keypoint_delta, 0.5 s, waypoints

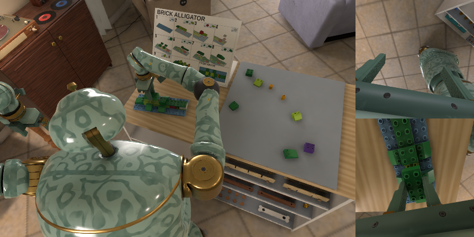R -206 783 681, 2 100 0, -23 0 -97, 30. L -579 661 429, 0 100 0, 100 0 -5, 110. Base. Camera 857, -9 82 56, 99 11 0

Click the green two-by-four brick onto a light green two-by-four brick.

R498516501493500473507500531 L500500500501499500501500500 B500500500
